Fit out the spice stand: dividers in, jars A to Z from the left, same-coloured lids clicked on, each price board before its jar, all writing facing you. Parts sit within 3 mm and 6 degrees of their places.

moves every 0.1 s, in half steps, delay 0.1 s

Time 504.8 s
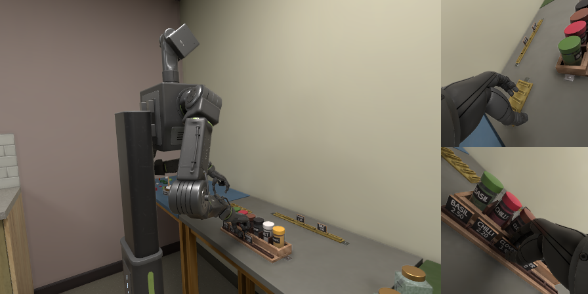C506 R518620494517598511582480554012t512527605i520552606m505552605r492534554l483531551e477552408 L496596568500600500400500493045t513490605i520432605m506432606r491466555l482467550e400556553

hold
hold
hold
hold
hold
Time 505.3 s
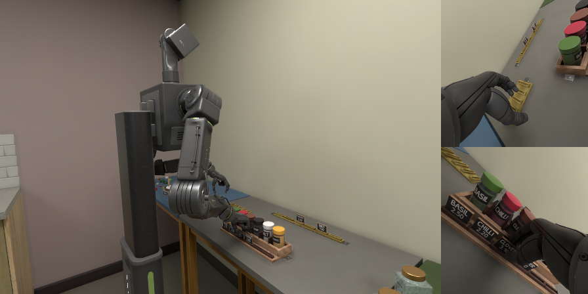C506 R518620494517598511582480554012t512527605i520552606m505552605r492534555l482532550e477552408 L496596568500600500400500493045t513490605i520432605m506432606r491466555l482467550e400556553

hold
hold
hold
hold
hold
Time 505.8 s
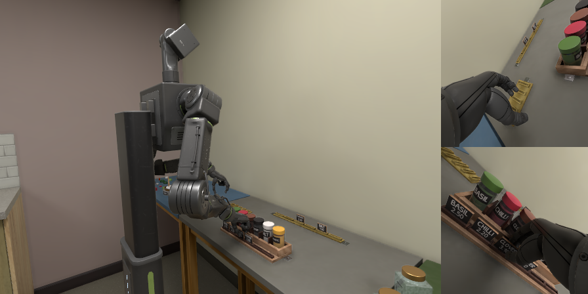C506 R518620494517598511582480554012t512527605i520552606m505552605r492534555l482532550e477552408 L496596568500600500400500493045t513490605i520432605m506432606r491466555l482467550e400556553

hold
hold
R499482498t500498500i500502500m500502500
R498462497
R500436497
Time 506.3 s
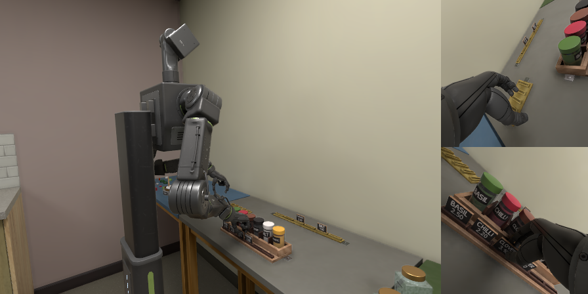C506 R518619494517598511582480554013t512527605i520552606m505552605r492534555l482532550e477552408 L496597568500600500400500493045t513490605i520432605m506432606r491466555l482467550e400556553

R507414500e518484474
R531394504e538486474
R559384508e563492480
R597396511e588498493
R625420515
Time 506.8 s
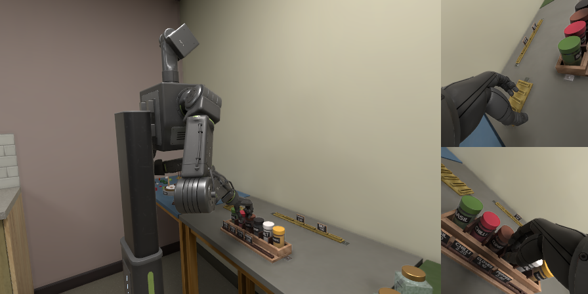C506 R523601494517598511582480554016t512525605i520553606m505554605r492534555l482532550e482549403 L496596568500600500400500493045t513490605i520432605m506432606r491466555l482467550e400556553

R647452518
R659478520500498500500
R663502519
R663518519
R662530517e598494546
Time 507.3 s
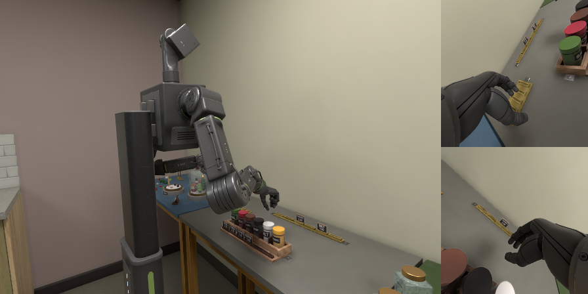C506 R552594498516598511581480555016t512525605i520553606m505554605r492534555l482532550e503549407 L496597568500600500400500493045t513490605i520432605m506432606r491466555l482467550e400556553

R662538517
R660544518
R659548517500500500500
R657550518
R652552517
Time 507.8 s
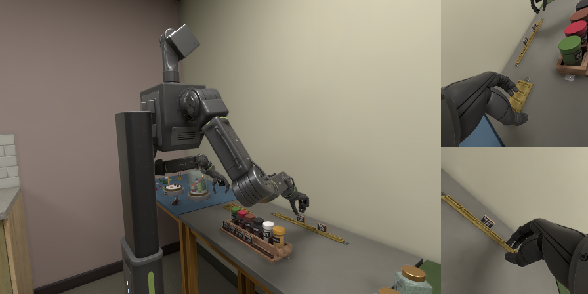C506 R584603502516598511581481555016t512525605i520553606m505554605r492534555l482532550e521549418 L496597568500600500400500493045t513490605i520432605m506432606r491466555l482467550e400556553

R639552517
R618552513
R580550509
R544552504
R516552501499498498500
